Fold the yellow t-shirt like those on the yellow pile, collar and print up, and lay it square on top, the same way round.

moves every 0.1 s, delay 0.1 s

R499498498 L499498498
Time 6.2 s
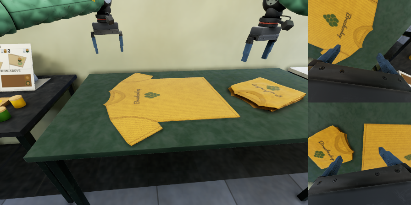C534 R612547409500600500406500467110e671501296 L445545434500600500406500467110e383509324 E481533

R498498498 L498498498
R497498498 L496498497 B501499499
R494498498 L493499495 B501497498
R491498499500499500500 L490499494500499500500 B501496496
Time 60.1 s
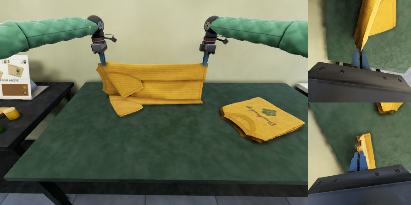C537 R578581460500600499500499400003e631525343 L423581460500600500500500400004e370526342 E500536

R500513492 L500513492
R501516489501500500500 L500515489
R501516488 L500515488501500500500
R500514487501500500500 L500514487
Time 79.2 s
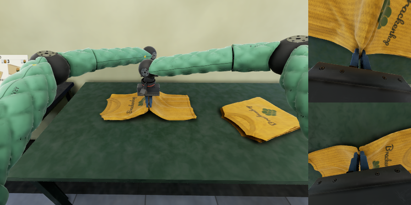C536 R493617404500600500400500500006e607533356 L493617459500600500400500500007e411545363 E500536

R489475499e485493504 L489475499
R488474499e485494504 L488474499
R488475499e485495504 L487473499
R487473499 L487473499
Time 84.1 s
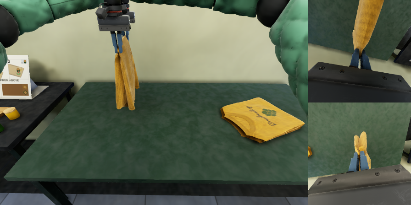C536 R464544401500600500400500498006e580498352 L462544456500600500400500498007e394510350 E500536

E442516
E409525
E380533
E359539
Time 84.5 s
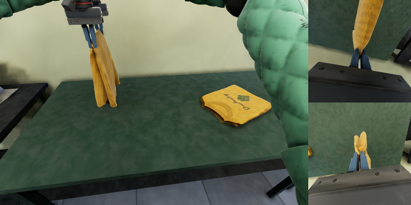C539 R431543391500600500402500478006e555497365 L419543445500600500402500479007e373509327 E489539

E350541
E353541
E368536
E393529
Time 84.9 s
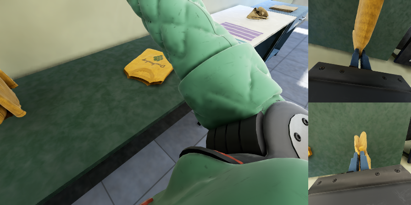C549 R352540324500600500432500426006e468494374 L311540362500600500432500426007e341506239 E454548

E427520
hold
hold
hold
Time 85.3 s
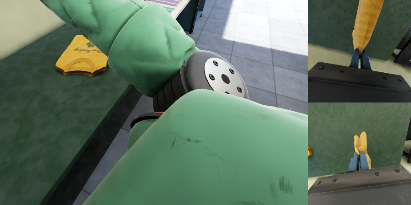C555 R328538264500600500464500407006e418492354 L277538283500600500464500407007e350504181 E432554

hold
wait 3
E507498
E527492
E558484
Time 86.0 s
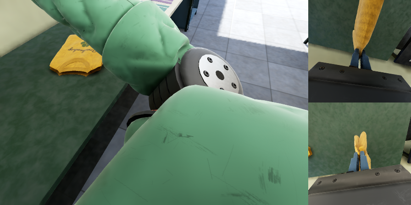C555 R328538262500600500466500406006e416492352 L276538280500600500466500406007e350504179 E431554

E592475
E621467
E640462
E649459
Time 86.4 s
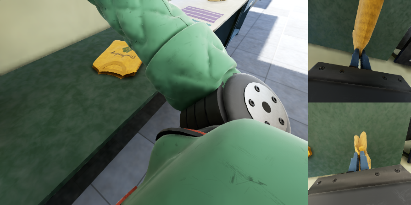C550 R346539314500600500437500422006e459493372 L303539349500600500437500422007e341506228 E450549

E647460
E633463
E607471
E572480
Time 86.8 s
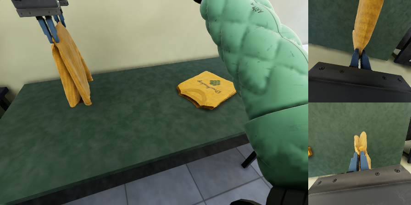C540 R423543387500600500404500473006e548497368 L408542440500600500404500473007e368509320 E486539

hold
hold
hold
hold
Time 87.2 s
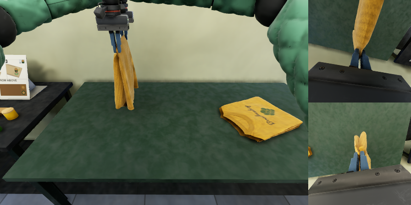C537 R463544401500600500400500497006e580498352 L462544456500600500400500497007e394510349 E500536

hold
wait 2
B500498500
B500493500
B500486500
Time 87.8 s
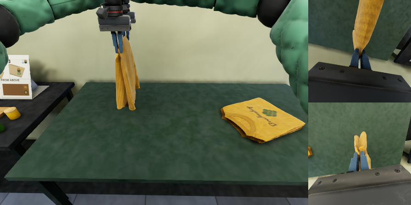C536 R464544401500600500400500498006e581498352 L463544456500600500400500498007e395510350 E500535

B500479500
B500472499
B500465499
B500458500
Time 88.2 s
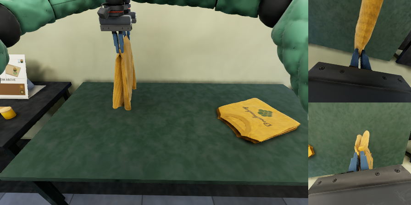C536 R465544401500600500400500498006e583498352 L464544456500600500400500498007e397510350 E500535

B500452500
B500446499
B500441498
B500437498
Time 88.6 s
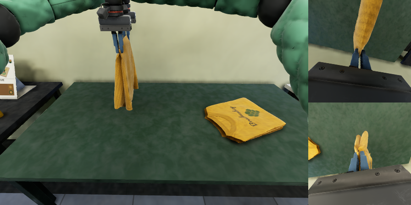C536 R465544401500600500400500498006e582498352 L463544456500600500400500498007e396510350 E500535

B500435499
B500432499
B500431499
B500429498
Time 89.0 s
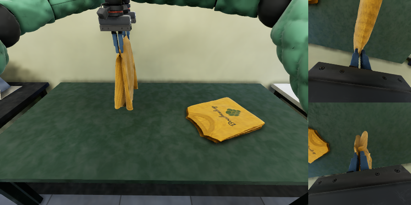C536 R464544401500600500400500498006e581498352 L463544456500600500400500498007e395510350 E500535

B500430499
B500431499
B500432498
B499434498
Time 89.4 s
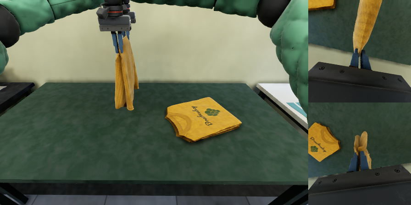C536 R464544401500600500400500498006e581498352 L463544456500600500400500498007e395510350 E500535

B500437499
B500442499
B500445499
B500451499
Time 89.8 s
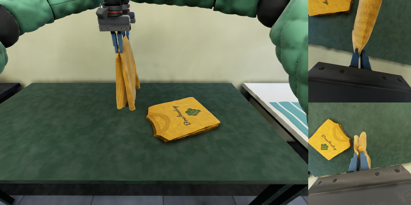C536 R464544401500600500400500498006e580498352 L463544456500600500400500498007e394510350 E500535

B500455499
B500462499
B500469500
B500477500
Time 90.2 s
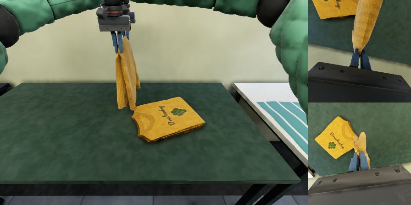C536 R464544401500600500400500498006e580498352 L463544456500600500400500498007e394510350 E500535

B500484500
B500491500
hold
hold
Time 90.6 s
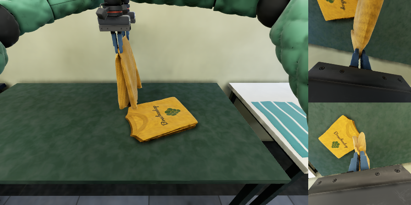C536 R464544401500600500400500498006e580498352 L463544456500600500400500498007e394510350 E500535

hold
hold
hold
hold
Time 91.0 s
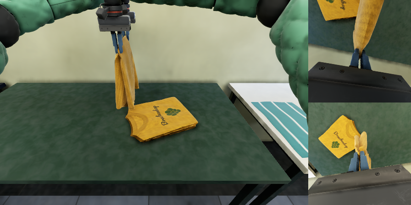C536 R464544401500600500400500498006e581498352 L463544456500600500400500498007e395510350 E500535

L501498498
hold
hold
hold
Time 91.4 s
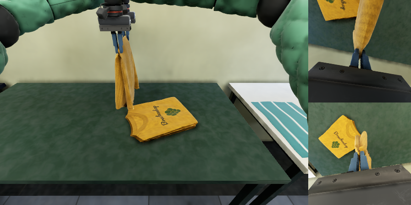C536 R464544401500600500400500498006e581498352 L463544456500600500400500498007e394510350 E500535

hold
hold
hold
hold
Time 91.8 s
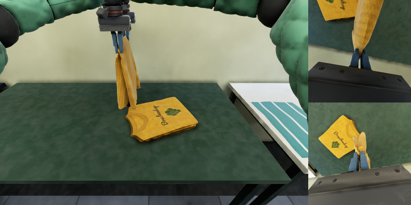C536 R464544401500600500400500498006e581498352 L463544456500600500400500498007e395510350 E500535

hold
hold
hold
hold
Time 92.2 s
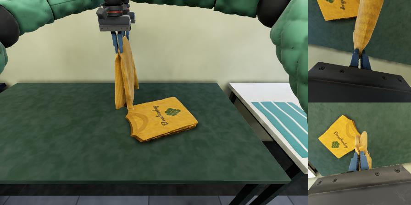C536 R464544401500600500400500498006e581498352 L463544456500600500400500498007e394510350 E500535

hold
hold
hold
R502499495500499500500 L500498495500499500500
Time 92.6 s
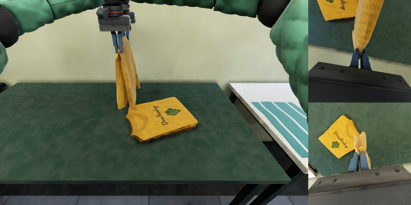C536 R464544401500600500400500498006e581498352 L463544456500600500400500498007e395510350 E500535

R502499491500498500500 L499498491500498500500
R502498489500498500500 L498498488500498500500
R503498488500498500500 L498498487500497500500
R503498487500497500500 L498499486500497500500
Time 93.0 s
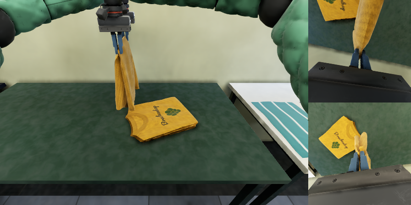C536 R464544398500600500400500496006e582498351 L462544453500600500400500496007e391510348 E500535

R503499486500497500500 L498499486500497500500
R504499485500497501500 L497499485500496500500
R504499484500496501500 L497498483500496500500
R504498483500496500500e503503501 L497498482500496500500
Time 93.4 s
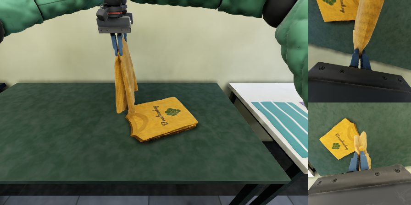C536 R465544393500600500400500492006e585498351 L460544448500600500400500491007e386510346 E500535

R504498482500496500500e502501500 L496498481500496500500
R504498482500496500500 L496498480500496500500
R504499481500496500500 L496498480499495500500
R504499481500495500500 L497498480499495500500
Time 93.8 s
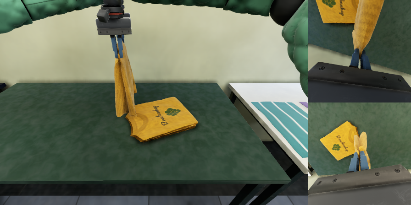C536 R467544386500600500401500486006e588497350 L458544440500600501401500485007e379510342 E500535

R505499482500495500497 L496499480500495500500
R505499481500496500500 L496499479500496500500e491501495
R504498481500496500500 L496499479500496500500
R504498480500495500500 L496498479500495500500
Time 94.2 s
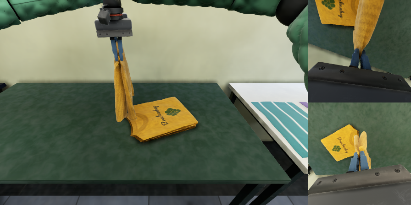C536 R468545379500600500402500479006e591497349 L456544432500600500402500479007e373509338 E500535

R504498481500495500500 L497498480500495500500
R504499483500496500500e503503501 L497498481499496500500
R504499484500496500500e503503501 L497499481499496500500
R504499484500496500500e503505502 L497499482500496500500
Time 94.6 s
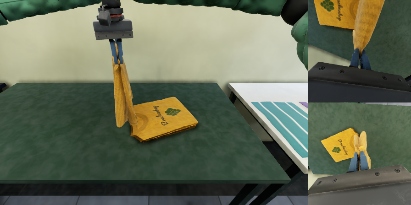C536 R469545371500600500404500473006e594496349 L454545424500600500404500473007e367509334 E500535

R504499483499496500500e502505502 L497499482500496500500
R504499485499496500500 L497498483500496500500
R504499486500496500500 L497498484500497500500
R503499487500497500500 L499498486500497500500
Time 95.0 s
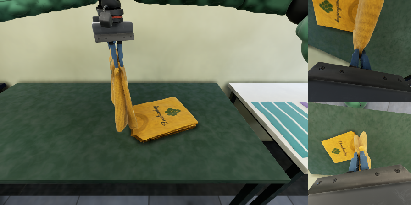C536 R471545365500600500405500468006e596496348 L452545417500600500406500467007e361509330 E500535

R503498488500497500500 L499498487500497500500
R503498489500497500500 L498498488500497500500
R502499490 L499498489
R502499494500499500500
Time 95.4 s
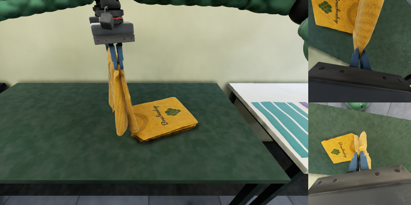C536 R472545361500600500407500463006e597496348 L451545412500600501407500463007e358509328 E500535

L501498497499499500500
hold
hold
hold
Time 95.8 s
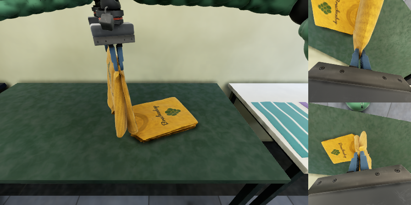C536 R472545360500600500407500463006e597496348 L451545410500600500407500462007e357509327 E500535

hold
hold
hold
hold
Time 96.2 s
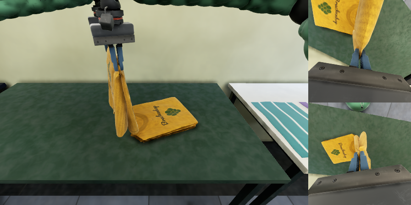C536 R472545359500600500407500463006e597496348 L451545410500600500407500463007e357509327 E500535

hold
hold
hold
hold
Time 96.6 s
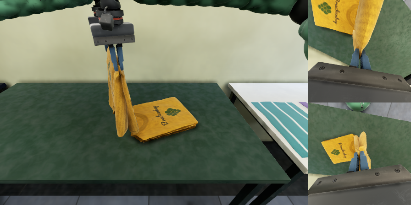C536 R472545359500600500407500463006e597496348 L451545410500600500407500463007e357509327 E500535

hold
hold
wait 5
R504505499 L504505500e506502506
R507512501 L507512501
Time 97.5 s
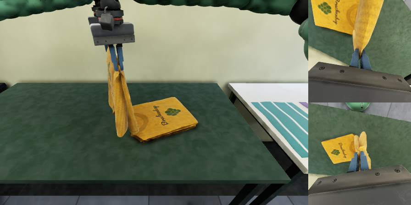C536 R472545359500600500407500463006e597496348 L451545411500600500407500463007e357509327 E500535

R509516502 L510516502
R510516503 L510517503
R510516503e508513504 L511517503
R511516502e509512503 L511516502
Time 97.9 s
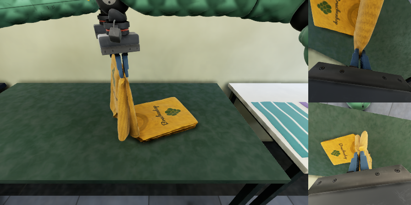C536 R475553361500600500407500463006e600500348 L455553412500600500407500463007e359511329 E500535

R513516503e511514503 L513516503
R515515504500500501500e513517503 L515514504501500501500
R517515505e516518502 L518515505500500501500
R519514506500499501500e517517501 L519514506500499501500
